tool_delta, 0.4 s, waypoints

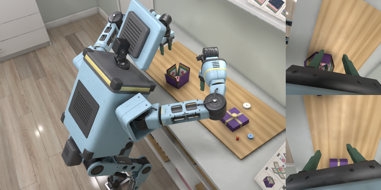R 263 1109 1187, 0 100 1, 72 0 69, 79. L 54 1093 1506, 2 100 1, 73 -2 68, 57. Base. Camera 1267, -6 70 71, 100 8 0

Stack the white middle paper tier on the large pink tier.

R499502501500500500500 L499502501500500500500 B511496501
